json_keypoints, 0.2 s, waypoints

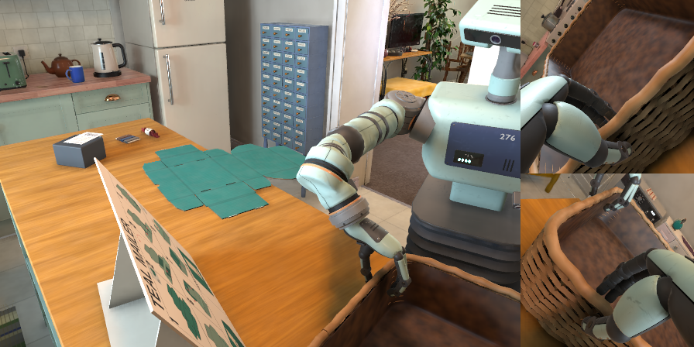R 678 -94 95, 1 8 -100, 15 98 8, 28, tips 13 18 105, 18 58 106, 4 59 105. L 619 111 95, 9 -1 -100, -98 15 -9, 24, tips 13 -20 105, 17 -57 106, 4 -56 106. Base. Camera 1210 14 522, -77 -49 -41, -53 85 -1
{"right": {"points": [676.7, -104.4, 214.6, 674.7, -117.8, 93.0, 682.0, -71.1, 97.0], "thumb": [13.0, 18.2, 104.5], "index": [17.5, 58.0, 105.7], "middle": [3.7, 58.7, 105.2]}, "left": {"points": [608.5, 112.3, 214.4, 597.0, 114.4, 92.9, 640.6, 107.7, 96.7], "thumb": [12.8, -20.0, 104.8], "index": [17.5, -57.4, 105.8], "middle": [3.6, -56.5, 105.8]}, "base": [0.0, 0.0, 0.000]}

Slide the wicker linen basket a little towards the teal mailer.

{"right": {"points": [676.1, -105.1, 214.4, 675.4, -113.7, 93.1, 681.7, -75.5, 96.6], "thumb": [13.0, 22.2, 104.5], "index": [17.5, 50.9, 105.7], "middle": [3.7, 53.7, 105.2]}, "left": {"points": [608.8, 112.8, 214.6, 602.1, 114.2, 93.6, 636.0, 109.0, 96.6], "thumb": [12.8, -25.0, 104.8], "index": [17.5, -50.4, 105.8], "middle": [3.6, -50.5, 105.8]}, "base": [-0.2, 0.2, 0.001]}
